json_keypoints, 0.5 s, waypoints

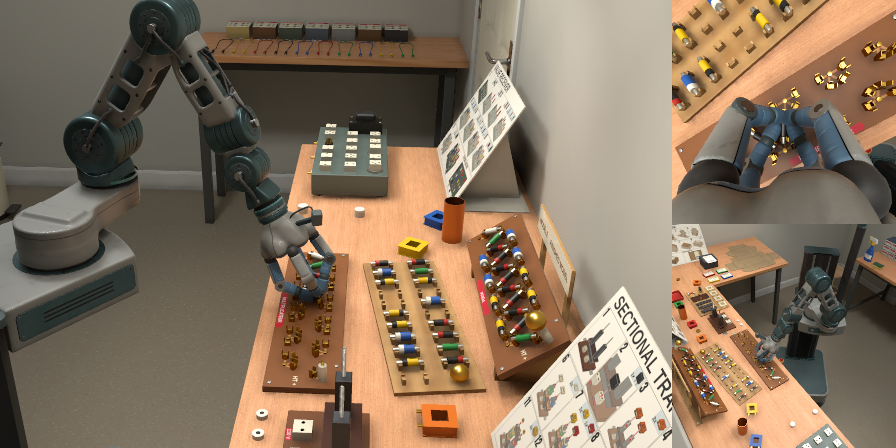R 378 -329 38, 17 -48 -86, -72 53 -44, 7, tips 0 -10 152, 7 0 152, 0 16 156, -17 0 156. Base. Camera -587 -1161 794, 70 57 -44, 64 -77 1
{"arm": {"points": [358.1, -271.7, 141.2, 387.9, -336.6, 43.8, 368.1, -322.1, 31.8], "thumb": [0.0, -10.1, 152.4], "index": [7.2, 0.0, 151.6], "middle": [0.0, 16.1, 155.8], "ring": [-17.2, 0.0, 156.2]}, "base": [0.0, 0.0, 0.000]}

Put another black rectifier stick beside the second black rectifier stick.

{"arm": {"points": [362.5, -271.4, 147.4, 392.7, -338.0, 50.4, 364.4, -317.7, 35.1], "thumb": [0.0, -15.8, 153.0], "index": [13.2, 0.0, 152.2], "middle": [0.0, 21.6, 156.5], "ring": [-22.6, 0.0, 156.8]}}
